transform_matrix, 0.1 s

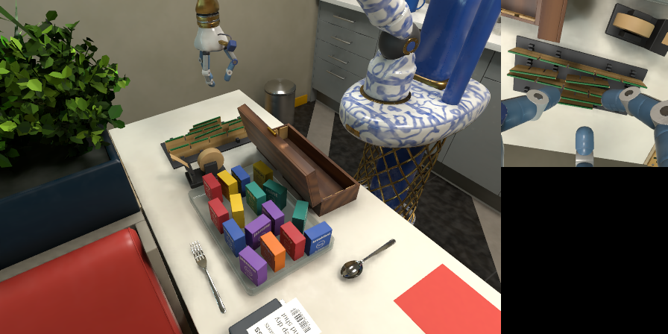R 568 -213 278, 0 0 -100, 95 -31 0, 41, tips 0 -33 146, 22 13 146, -22 13 146. Base. Camera 905 584 674, -36 -66 -66, -86 51 -4
matrix: 0.306 0.952 0.002 0.568 0.952 -0.306 0.002 -0.213 0.002 0.001 -1.000 0.278; gripper: 0.041; thumb: 0.000 -0.033 0.146; index: 0.022 0.013 0.146; middle: -0.022 0.013 0.146
base: 0.000 0.000 0.000

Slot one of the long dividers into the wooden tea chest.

matrix: 0.303 0.953 0.004 0.568 0.953 -0.303 0.001 -0.213 0.002 0.004 -1.000 0.278; gripper: 0.029; thumb: 0.000 -0.023 0.144; index: 0.014 0.008 0.143; middle: -0.014 0.008 0.143
